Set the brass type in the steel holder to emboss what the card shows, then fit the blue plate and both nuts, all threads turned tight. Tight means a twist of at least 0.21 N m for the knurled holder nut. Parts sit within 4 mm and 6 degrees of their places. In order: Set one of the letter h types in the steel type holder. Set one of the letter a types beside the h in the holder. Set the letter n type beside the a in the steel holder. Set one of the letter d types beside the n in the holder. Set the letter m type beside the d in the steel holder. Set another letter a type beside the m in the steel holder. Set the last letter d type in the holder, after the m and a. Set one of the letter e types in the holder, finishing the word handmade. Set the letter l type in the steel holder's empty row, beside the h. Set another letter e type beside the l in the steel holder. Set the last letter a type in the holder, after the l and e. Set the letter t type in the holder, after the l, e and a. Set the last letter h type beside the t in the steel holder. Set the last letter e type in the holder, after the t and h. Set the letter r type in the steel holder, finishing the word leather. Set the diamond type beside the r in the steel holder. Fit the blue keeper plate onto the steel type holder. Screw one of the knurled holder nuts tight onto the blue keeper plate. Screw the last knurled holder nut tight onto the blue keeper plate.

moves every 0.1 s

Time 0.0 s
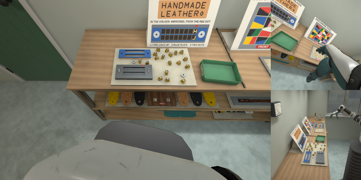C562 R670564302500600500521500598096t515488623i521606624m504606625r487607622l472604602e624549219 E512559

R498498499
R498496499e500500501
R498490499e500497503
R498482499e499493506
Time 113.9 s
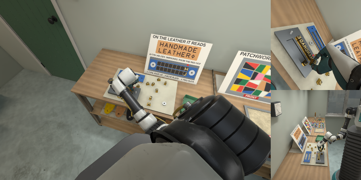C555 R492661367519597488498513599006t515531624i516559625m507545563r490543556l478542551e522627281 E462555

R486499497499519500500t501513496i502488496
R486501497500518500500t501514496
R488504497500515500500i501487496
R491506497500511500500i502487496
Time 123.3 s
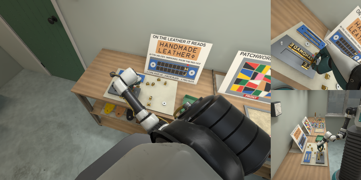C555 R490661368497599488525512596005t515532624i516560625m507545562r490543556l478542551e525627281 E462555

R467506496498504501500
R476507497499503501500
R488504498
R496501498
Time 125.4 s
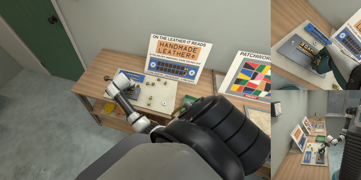C555 R483669366496599487528513595005t515532624i516560625m507545562r490543556l478542551e516627279 E462555

R500499500505500499500
R499501497509500497500
R499503495510500497500
R500503496508500498500
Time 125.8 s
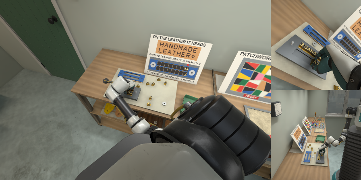C555 R483669366499600495528505596005t515532624i516559624m507545562r490543556l478542551e516628274 E462555

R500502497504500499500
R501500498
hold
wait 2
R499498499t501509497i501492497
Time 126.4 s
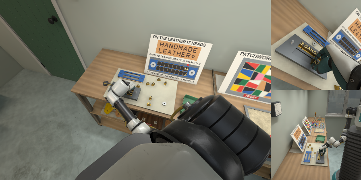C555 R483670366500600500528500596005t515532624i516560624m507545562r490543556l478542551e516628272 E462555

R499497499t500499500i500499500
R499496499t500498500i500502500
R499494499t500498500i500502500
R500489499
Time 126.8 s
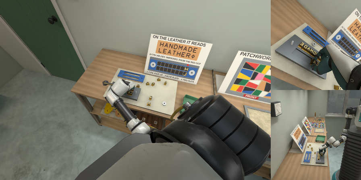C555 R483670366500600500528500596009t515530624i516562625m507545562r490543556l478542551e516628272 E462555

R500484499501499500500
R501482501500496500500t500497500i500503500m500500502r500499501l500499501
R503483503500492500500i500504500m500497504r500499502l500500503
R506488505500488500500t500497501i499504501m500498507r500498506l500499504
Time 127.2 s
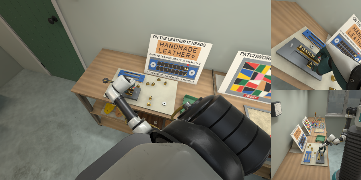C555 R484663367500600501521499598012t515527624i516566625m507543565r490542558l478541553e517628273 E462555

R508494506500484499500m500500506r500499504l501498506
R509496507500482500500i500502500m500500503r500499507
R509496508500481500500m499500502l500500502
R509497507500480500500m499500502r500499503l500500502
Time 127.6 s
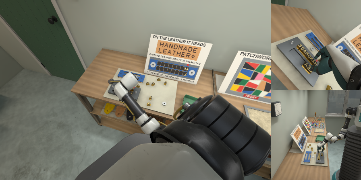C555 R487662370500600500499500600015t515526625i515568625m507543570r490540565l478540558e526628276 E462555

R509497508500480500500m500500502r500500501
R509497508500481500500m500500502r500500501
R509497508500481500500m500500502
R509498508500480501500m500500502
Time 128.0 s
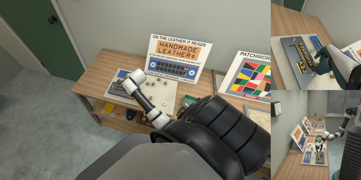C555 R491661374500600500468500595015t515526625i515569625m506543573r490540566l478539559e538627282 E462555

R509498508500480501500l501500500
R509498507500481500500
R509499507500481500500
R509499508500481500500
